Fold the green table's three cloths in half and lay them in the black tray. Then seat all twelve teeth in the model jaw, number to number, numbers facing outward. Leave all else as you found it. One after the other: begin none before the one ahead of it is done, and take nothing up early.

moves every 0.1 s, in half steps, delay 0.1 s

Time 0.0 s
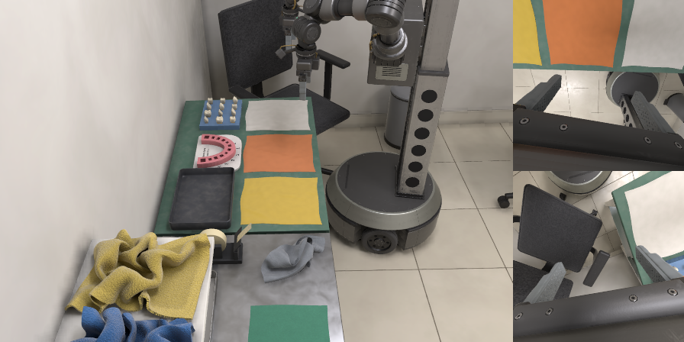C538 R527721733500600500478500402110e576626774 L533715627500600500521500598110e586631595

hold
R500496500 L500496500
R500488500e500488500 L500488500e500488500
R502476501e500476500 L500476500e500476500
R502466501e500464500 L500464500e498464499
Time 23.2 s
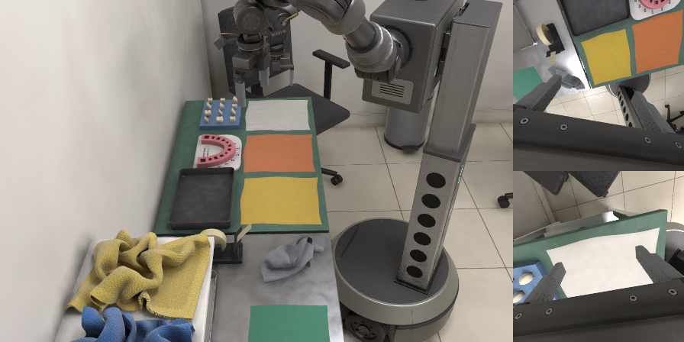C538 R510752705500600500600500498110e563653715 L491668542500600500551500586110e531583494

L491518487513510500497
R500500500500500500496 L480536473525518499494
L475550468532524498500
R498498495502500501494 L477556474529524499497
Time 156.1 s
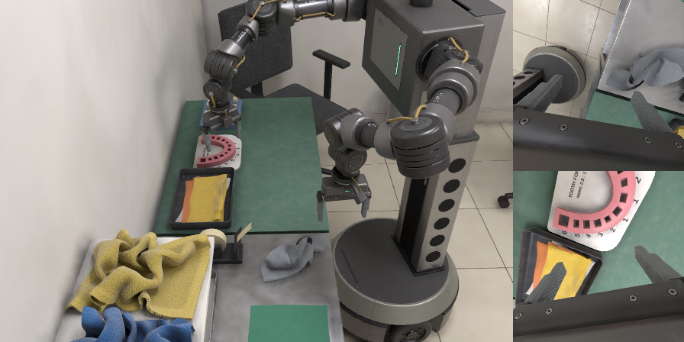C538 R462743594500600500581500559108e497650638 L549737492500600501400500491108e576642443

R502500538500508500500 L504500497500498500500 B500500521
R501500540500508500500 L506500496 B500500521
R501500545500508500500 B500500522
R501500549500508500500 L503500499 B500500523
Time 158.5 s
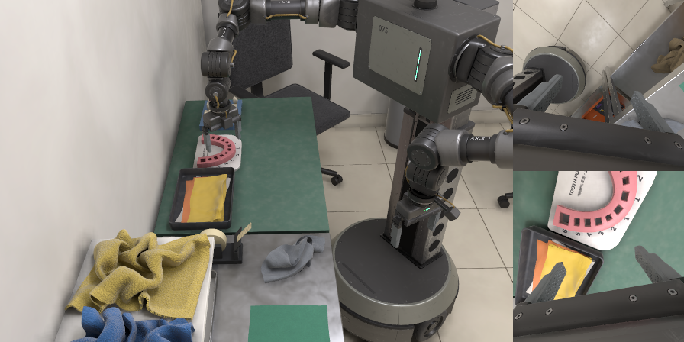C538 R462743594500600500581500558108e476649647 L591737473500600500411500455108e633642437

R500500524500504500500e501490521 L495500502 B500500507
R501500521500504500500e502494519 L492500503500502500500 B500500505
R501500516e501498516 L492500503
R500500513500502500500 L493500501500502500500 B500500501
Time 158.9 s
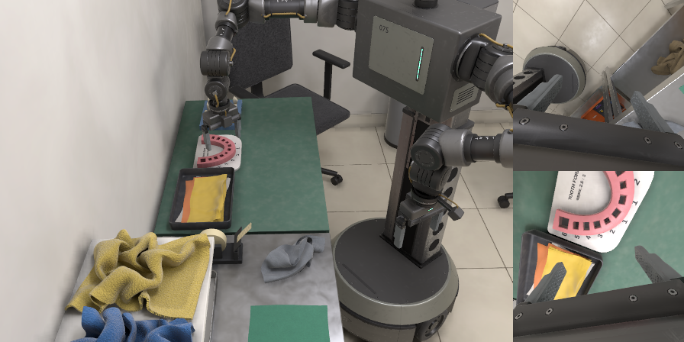C538 R462744596500600500582500557108e476649649 L592737473500600500411500454108e634643438

R500496509500502500500 L493496501
R501502507 L496500503
R500500504 L497500501
hold
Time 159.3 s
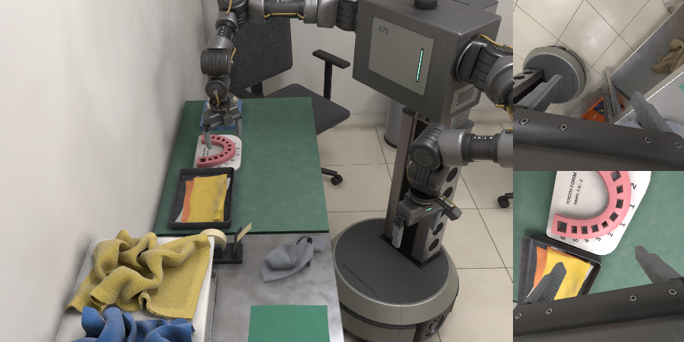C538 R462743597500600500582500557108e476648650 L591737473500600500411500455108e633642438

hold
hold
R493502510500484500500
R486504520500470500500
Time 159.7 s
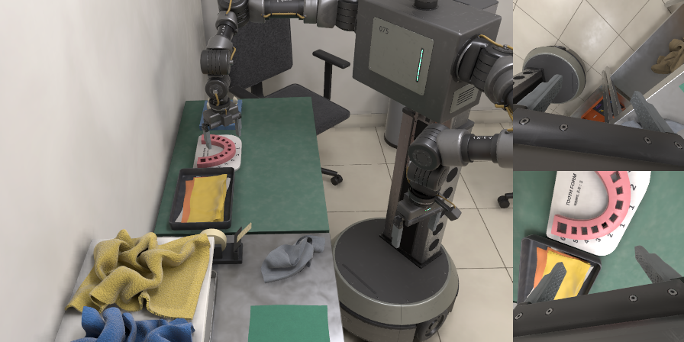C538 R461744598500600500580500560108e476648651 L591737473500600500411500455108e633642438

R481504526500464500500
R481504526500464500500
R481506526500462500500
R483506525500462500500
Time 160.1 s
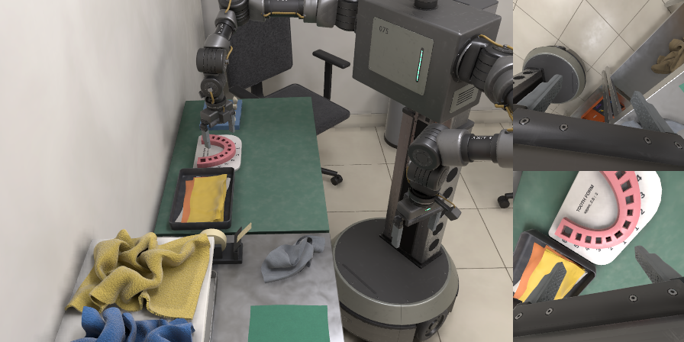C538 R457745604500600500561500579108e476648654 L591737473500600500411500455108e633642438

R483504525500462500500
R482504524500464500500
R482504524500464500500
R483504525500464500500
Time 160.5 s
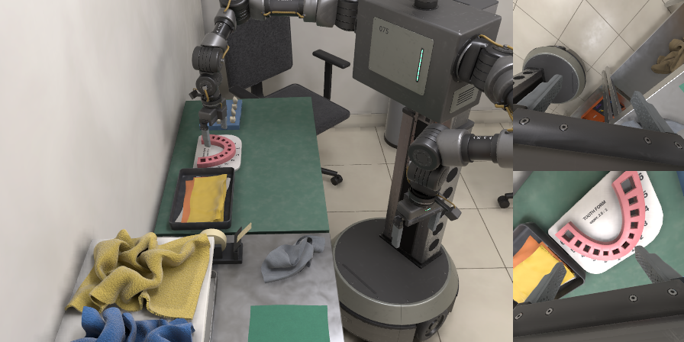C538 R453746609500600500537500593108e477648657 L591737473500600500411500455108e633642438

R483504525500462500500e502490510
R482504524499462502500
R482504524499464502500
R484506524500466500500
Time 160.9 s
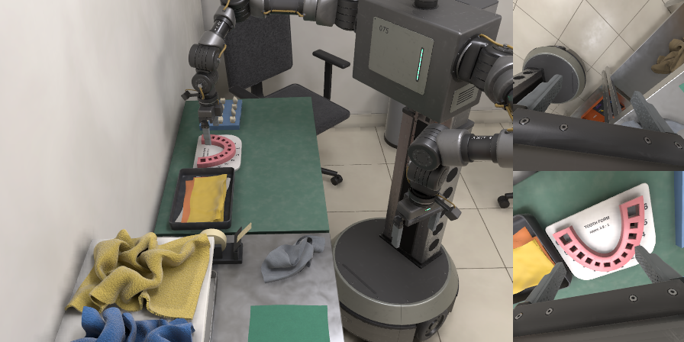C538 R450747614500600500510500599108e477646659 L591737473500600500411500455108e633642438

R489504515500478500500
R496500505500492500500
hold
hold
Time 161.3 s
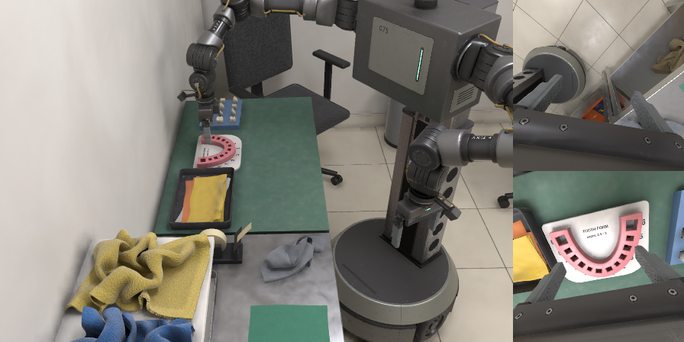C538 R448747616500600500500500600108e477646660 L591737473500600500411500455108e633642438

hold
hold
R500502500
hold
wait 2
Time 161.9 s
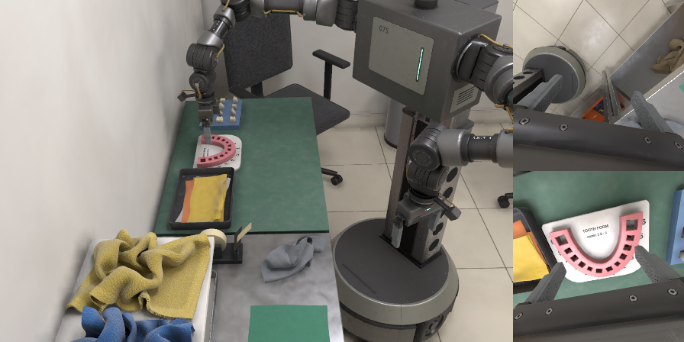C538 R448747616500600500501500600108e477646659 L591737473500600500411500455108e633642438

R493502528
R488504557
R486504571e515512547
R485504568e515514547
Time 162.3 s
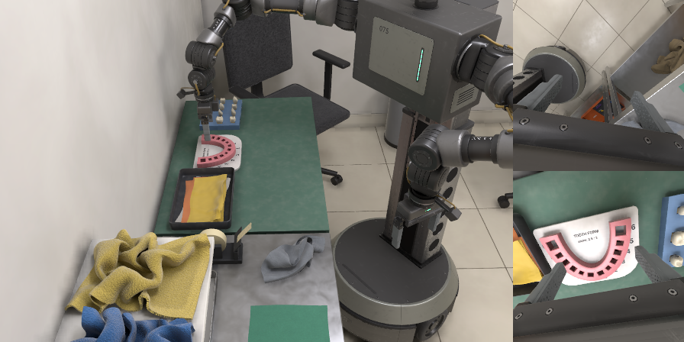C538 R446748625500600500500500600108e479647666 L591737473500600500411500455108e633642438

R485504568
R486502566
R486502566
R487504565
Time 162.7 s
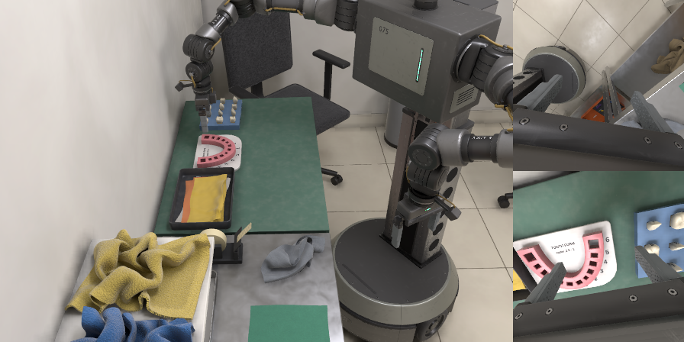C538 R443749638500600500501500600108e482649673 L591737473500600500411500455108e633642438

R492502540
hold
hold
hold
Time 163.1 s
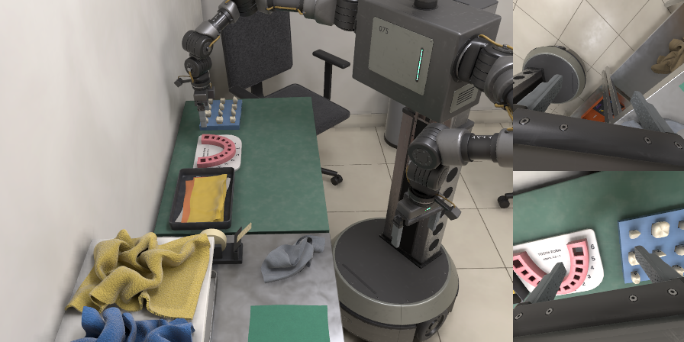C538 R442749644500600500500500600108e483649677 L591737473500600500411500455108e633642438

R500500500
R499500506
R500502529
R499502553
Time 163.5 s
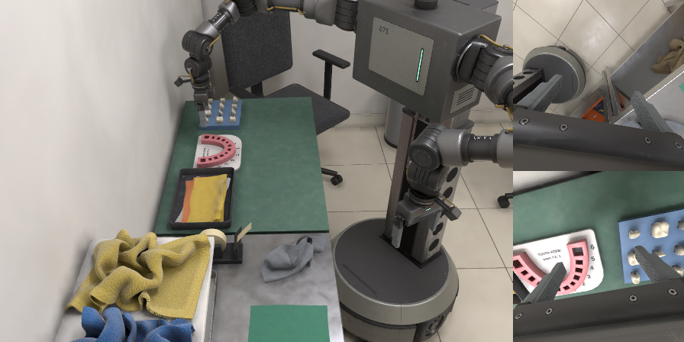C538 R441749647500600500500500600108e484649679 L591737473500600500411500455108e633642438

R499500566e521510539
R499500568
R499502568
R499502566
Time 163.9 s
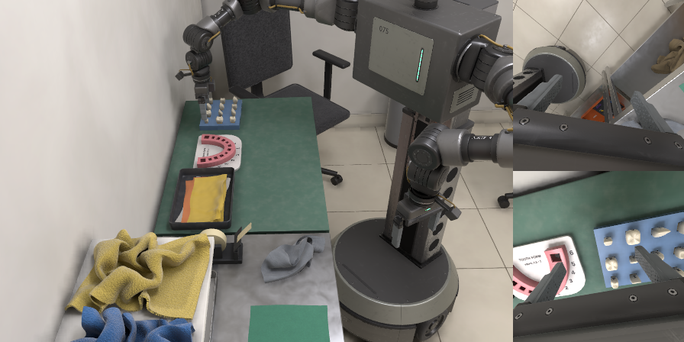C538 R441749661500600500500500600108e488651687 L591737473500600500411500455108e633642438

R499500566
R499500566
R499502566
R499502562
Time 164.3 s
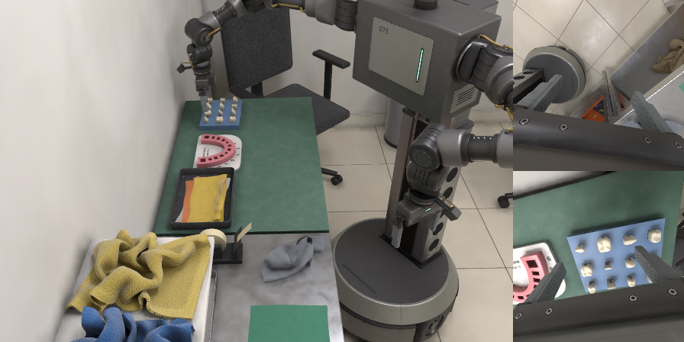C538 R440750675500600500500500600108e492652692 L591737473500600500411500455108e633642438

R499500539
hold
R500500500
hold
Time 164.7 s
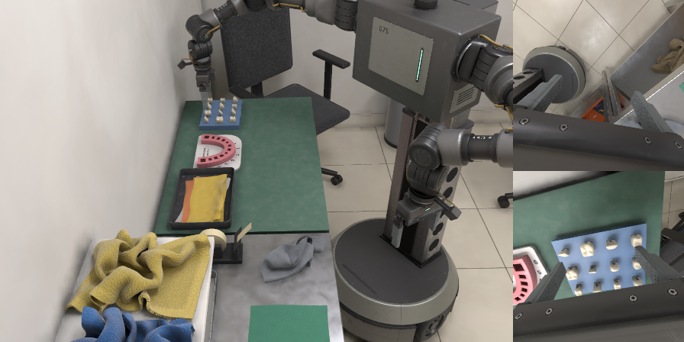C538 R440750680500600500500500600108e493652694 L591737473500600500411500455108e633642438

R500500500500502500496
R501502503500514500500
R500502504500528500489
R499504506500536500500
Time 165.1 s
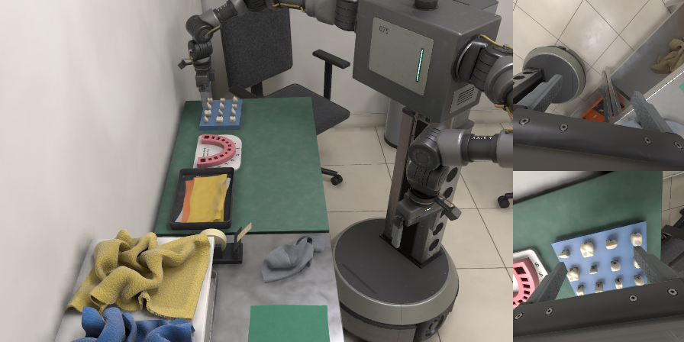C538 R440750680500600500511500599097e493652694 L591737473500600500411500455108e633642438

R499504506500538500494
R502504505500536500500
R502504505500536500493
R500504504500536500500
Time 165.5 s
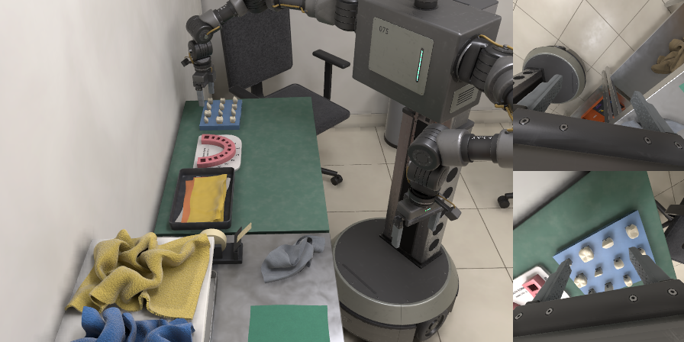C538 R440751682500600500537500593084e493653694 L591737473500600500411500455108e633642438

R500504504500536500494
R500504504500536500500
R499502506502536501493
R501502507502536501500
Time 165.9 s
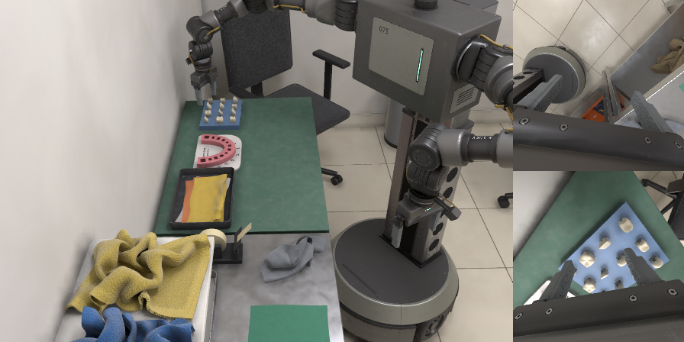C538 R440752683500600500561500580071e493654694 L591737473500600500411500455108e633642438

R502504505500536500494
R500504504500536500500
R500504504500534500493
R499504506500536500500e501496498
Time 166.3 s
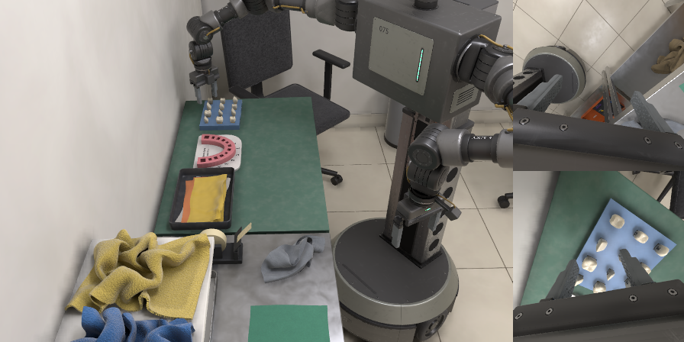C538 R440753684500600500579500561058e494655694 L591737473500600500411500455108e633642438

R499504506500536500494
R500504504500536500500
R502504505500536500493
R502504505500536500500
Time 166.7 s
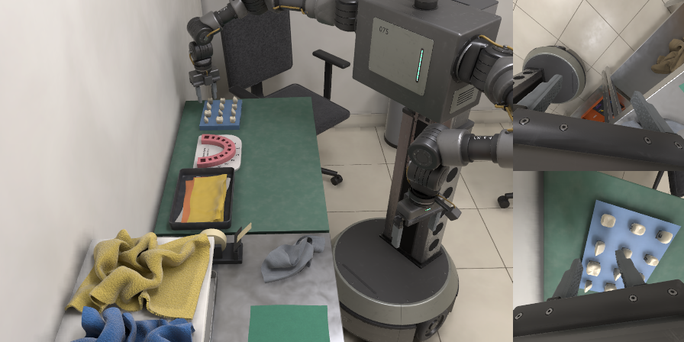C538 R440754685500600500593500537045e494655694 L591737473500600500411500455108e633642438

R501504507500534500494
R499504506500536500500
R500504504500536500493
R502504505500536500500
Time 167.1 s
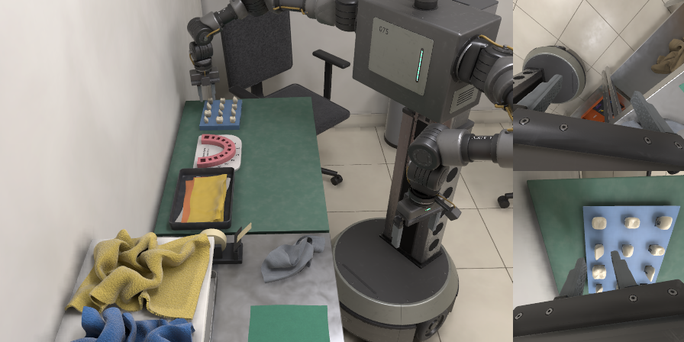C538 R440755686500600500599499512032e494657694 L591737473500600500411500455108e633642438

R500502504500534500500
R500502504500520500500
hold
hold
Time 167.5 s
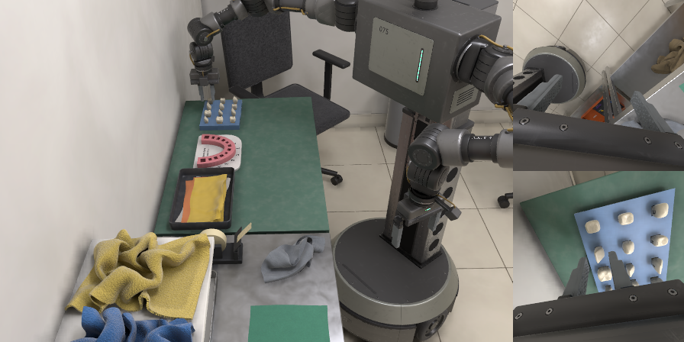C538 R440755687500600500600500496032e494657695 L591737473500600500411500455108e633642438

hold
R501510498500500500497
R502520496500500500497
R501526498
R501524498
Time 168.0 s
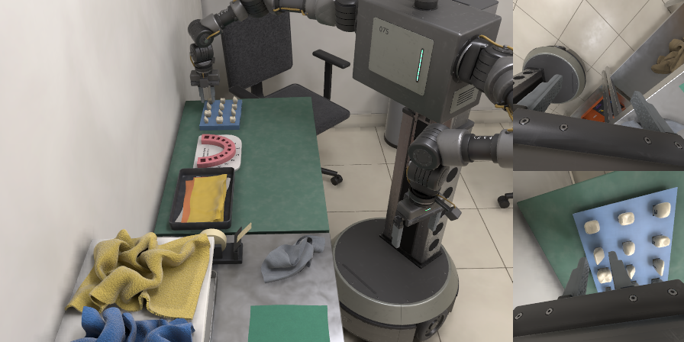C538 R440758687501600500600499496029e493659693 L591737473500600500411500455108e633642438

R501520498
R501518498
R501516498501502503500
R501514498
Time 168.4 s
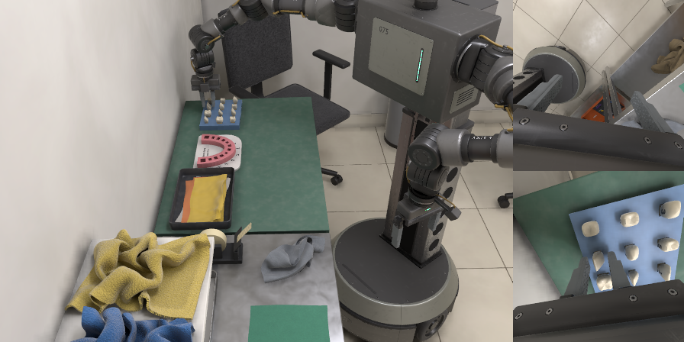C538 R440763687500600500600500496029e493661692 L591737473500600500411500455108e633642438

R500510500500500500500
R498508499
hold
hold
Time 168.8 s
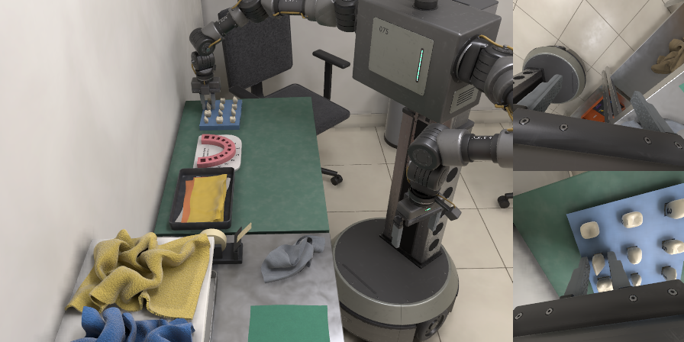C538 R440765686500600500600500496029e492662692 L591737473500600500411500455108e633642438

hold
hold
R502500501500500500491
hold
R500500500
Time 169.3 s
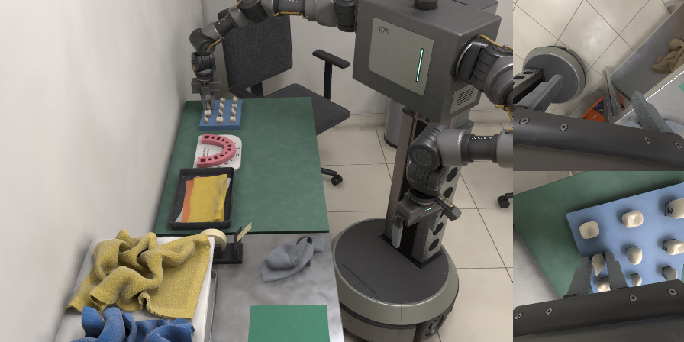C538 R441765686500600501600500496020e492662692 L591737473500600500411500455108e633642438

hold
R500498500500500500480
hold
R500500500
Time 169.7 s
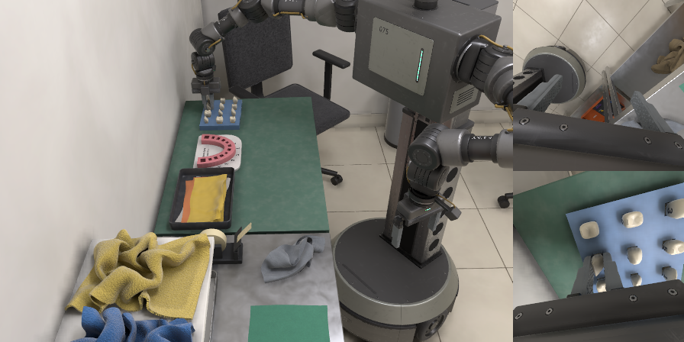C538 R441765686500600500600500496016e492661692 L591737473500600500411500455108e633642438

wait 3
R500496500
R500492500
R500490500
R501486498
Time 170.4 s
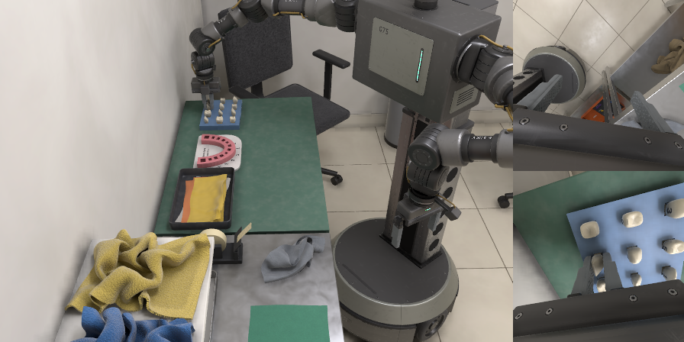C538 R440764686500600501600500496016e493661692 L591737473500600500411500455108e633642438

R501482498
R500480500
R500476500
R502472501
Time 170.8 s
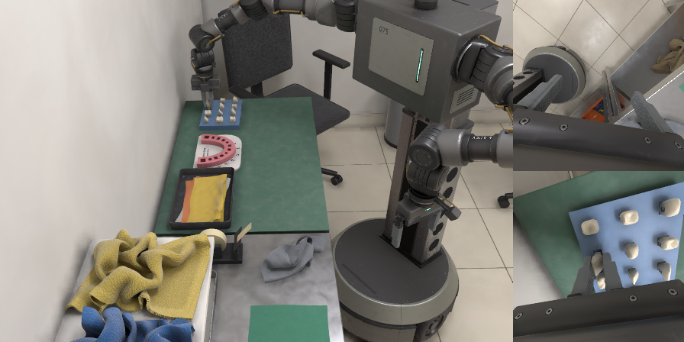C538 R440760686500600500600500496016e493659694 L591737473500600500411500455108e633642438

R502468501
R500466500
R498464499
R500466500
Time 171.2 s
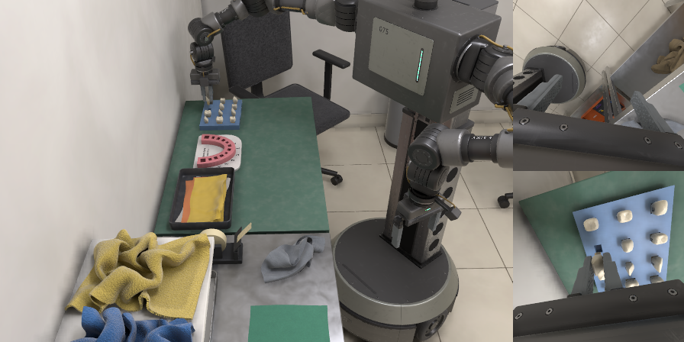C538 R440753686500600500600500496016e495656696 L591737473500600500411500455108e633642438

R502470501
R502476501
R500486500
hold
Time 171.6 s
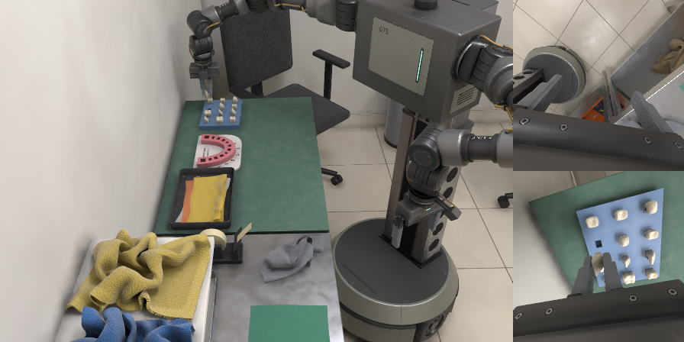C538 R441747686500600500600500496016e496655697 L591737473500600500411500455108e633642438

hold
hold
R501500498500484500500
R503500495500470500500e498490499
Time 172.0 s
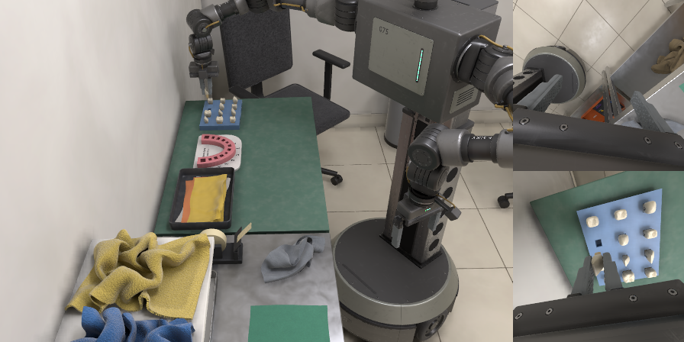C538 R441747686500600501600500497016e496655697 L591737473500600500411500455108e633642438

R503500490500464500500
R505500485500464500500
R507500481500464500500
R507498477500464500500
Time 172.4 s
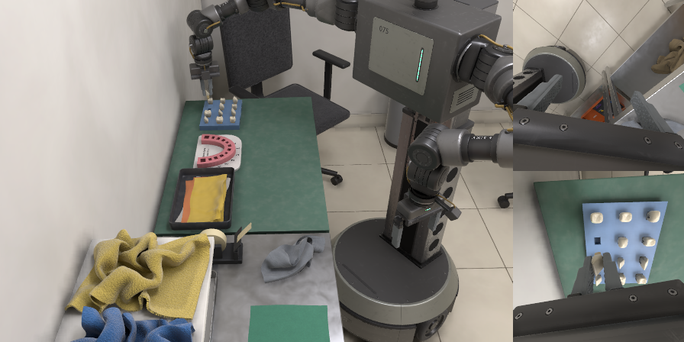C538 R441747684500600501597500523016e495653697 L591737473500600500411500455108e633642438

R508500473500464500500
R510500469500462500500
R512500466500464500500
R511500463500464500500
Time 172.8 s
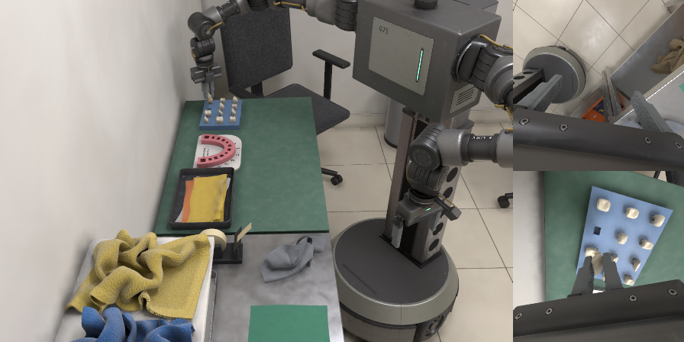C538 R443747678500600501587500548016e495653697 L591737473500600500411500455108e633642438

R512500461498464499500
R512500457498462499500
R513500453500464500500
R516500452500464500500
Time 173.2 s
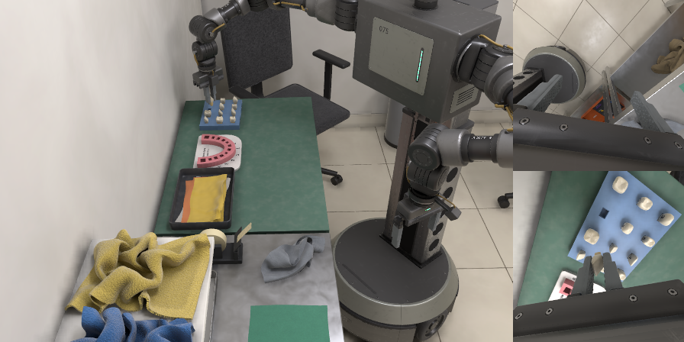C538 R446747669500600500571500570016e494653695 L591737473500600500411500455108e633642438

R516498452500464500500
R516498452500464500500
R516500448500464500500
R517500446500464500500
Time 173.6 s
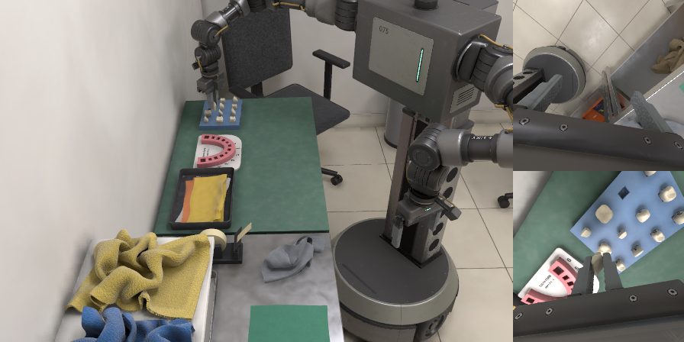C538 R449747659499600500550500587016e492652693 L591737473500600500411500455108e633642438

R517500446500464500500
R516500448499464497500e483490474
R517500446499462497500
R517500446500462500500
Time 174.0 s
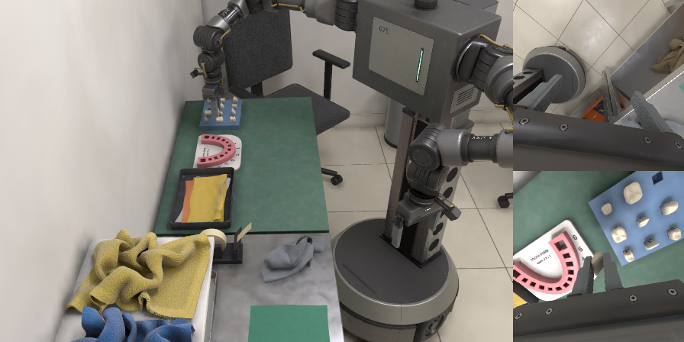C538 R453747648500600500525500597016e489651687 L591737473500600500411500455108e633642438

R516500448500464500500
R515500450500464500500
R515500450500464500500
R515500450500464500500
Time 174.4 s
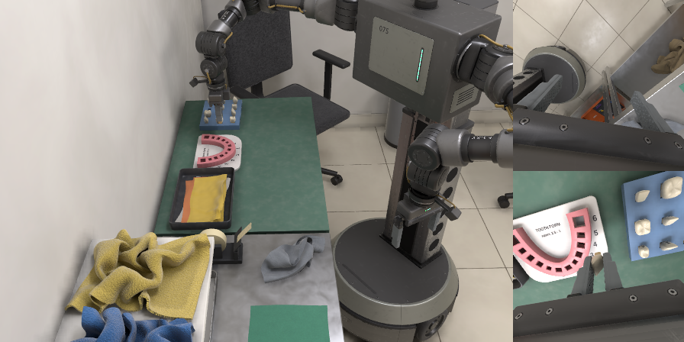C538 R457748637500600501498499600016e485651681 L591737473500600500411500455108e633642438

R514500451500464500500
R515500454500464500500
R514500456498464499500
R514500458498462499500
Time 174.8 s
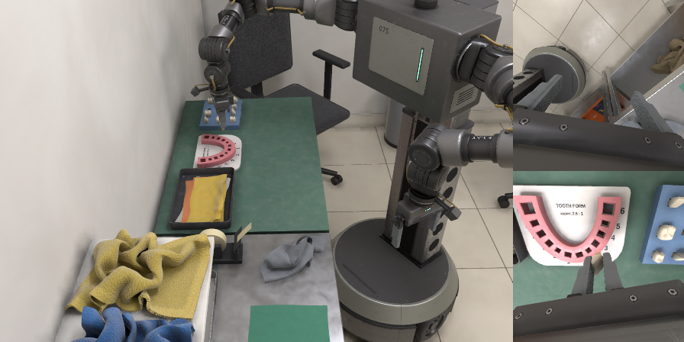C538 R460748626500600501472499596016e482651674 L591737473500600500411500455108e633642438

R512498461500464500500
R511498463500464500500e488492470
R508500469500464500500e490488471
R509502471500464500500e491494472
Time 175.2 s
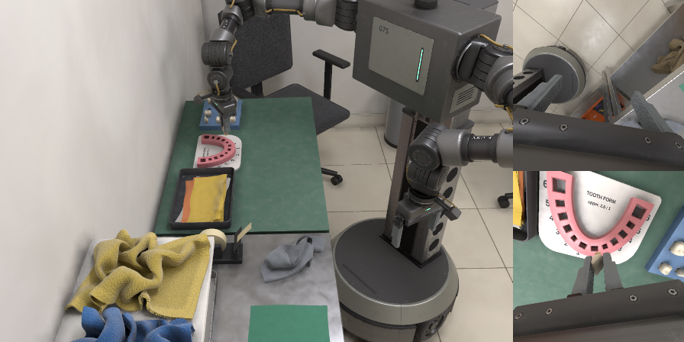C538 R462747618500600500447500585016e480650668 L591737473500600500411500455108e633642438

R508504475500464500500
R508506479500464500500
R505510485500464500500
R503514488500462500500
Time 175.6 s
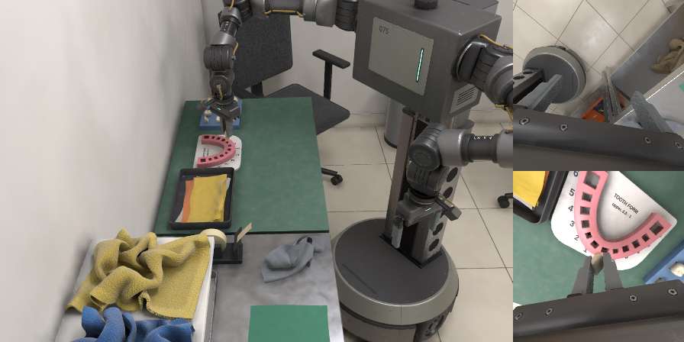C538 R464749613500600500426500567016e478650664 L591737473500600500411500455108e633642438

R501516494500464500500
R502516496500464500500
R501516498500464500500
R502516501500464500500
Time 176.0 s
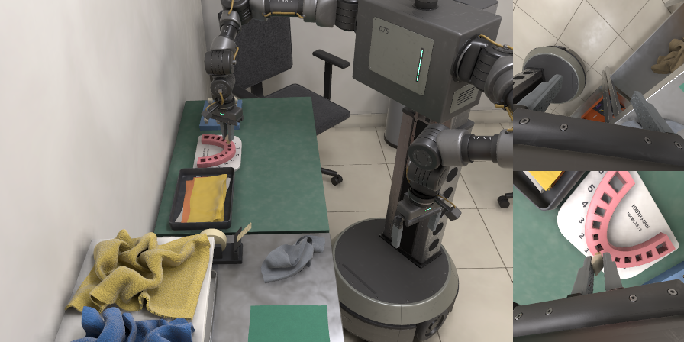C538 R464752612500600500411500545016e478651662 L591737473500600500411500455108e633642438

R500514500500472500500
R500512500500482500500
R499510502
hold
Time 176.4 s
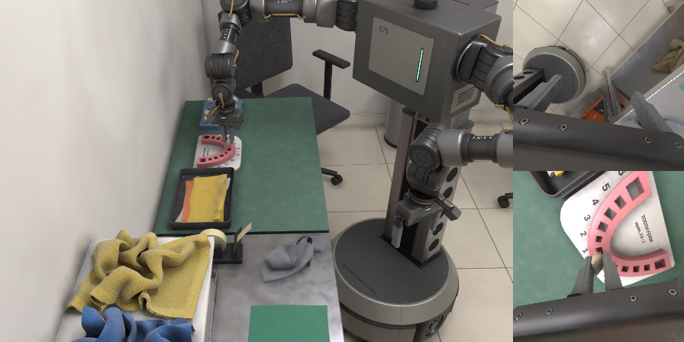C538 R464755612500600501404500528016e478653661 L591737473500600500411500455108e633642438

R500502500
hold
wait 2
R500504500
R499510502498500499500
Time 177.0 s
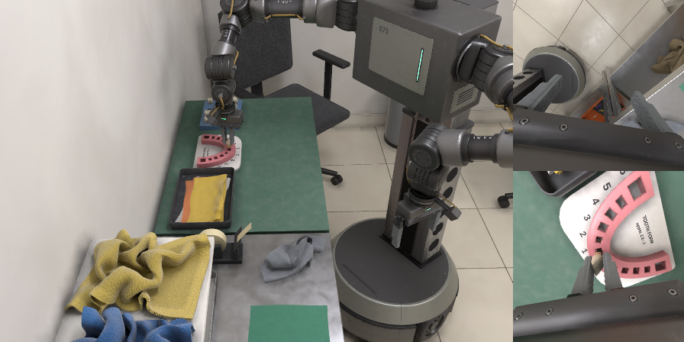C538 R464756612500600501404500528016e478653661 L591737473500600500411500455108e633642438

R499512502
R499508502
R500504500
hold
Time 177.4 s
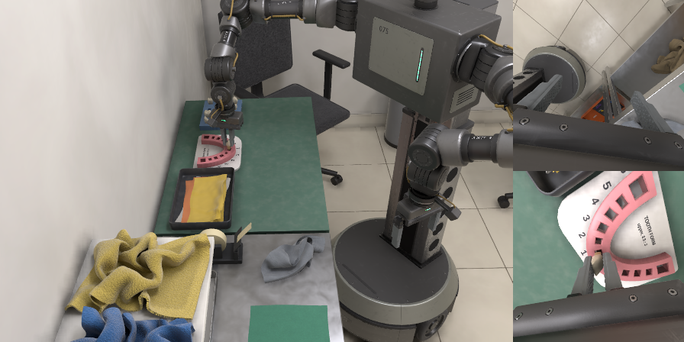C538 R464758612500600500404500528016e478654661 L591737473500600500411500455108e633642438

hold
hold
R500502500
R500504500
R500506500
